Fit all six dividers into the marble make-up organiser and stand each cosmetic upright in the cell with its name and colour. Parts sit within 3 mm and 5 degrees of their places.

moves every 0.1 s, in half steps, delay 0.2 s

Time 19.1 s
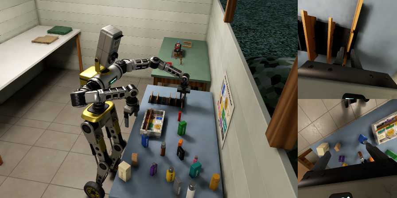C533 R484730543500600500541500591110e417675516 L588787696500600500599500483021e522709716

L500500500
L500500500500500500479
hold
hold
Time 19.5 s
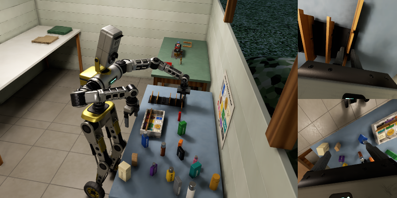C533 R484730543500600500541500591110e417675516 L588788696500600500599500483018e522709716

hold
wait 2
L500486500
L496470495500504500500
L480452473500528500500
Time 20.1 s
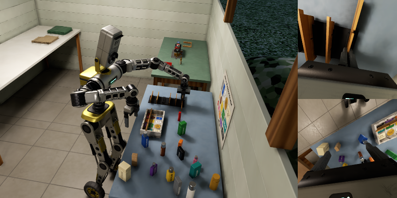C533 R484730543500600500541500591110e417675516 L588787696500600500599500483004e522709716

L459440451500556500500
L447440434500576500500
L440450426500584500500e489470517
L439466424500584500500e494474506
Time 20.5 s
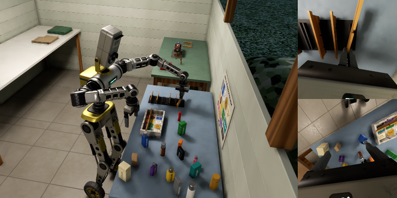C533 R484730543500600500541500591110e417675516 L580776687500600500586500449004e519702721

L442476425501582502500
L443482427501582502500
L443484427498582501500
L443484427498582501500
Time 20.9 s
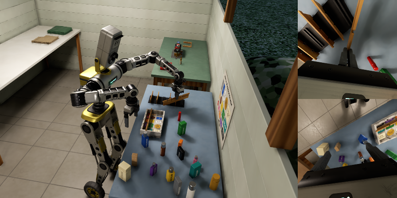C533 R484730543500600500541500591110e417675516 L567769670500600501538500408004e519698721

L443484427500582500500
L443484427500580500500e513484470
L443486427501580502500
L443494427501582502500
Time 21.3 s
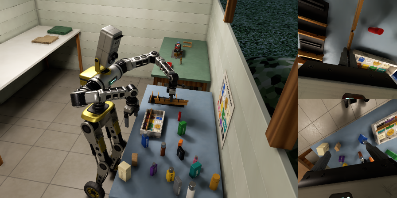C533 R484730543500600500541500591110e417675516 L555766654501600500477500403004e521696717

L443502427500582500500
L443508427498582501500
L443514427498580501500
L443516427500580500500e515498440
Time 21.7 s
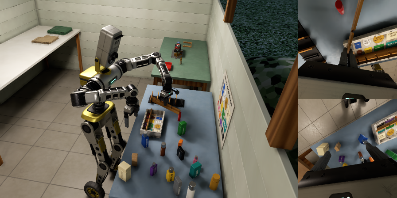C533 R484730543500600500541500591110e417675516 L542766638500600500424500435004e525695707

L443518429500580500500
L447518434500576500500
L454520442500568500500
L466520457498548501500
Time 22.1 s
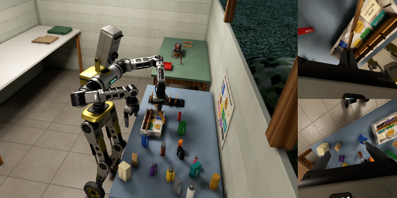C533 R484730543500600500541500591110e417675516 L530770623500600501401500489004e528696692

L479516471498530501500
L491508486500516500500
L496502495500506500500
hold
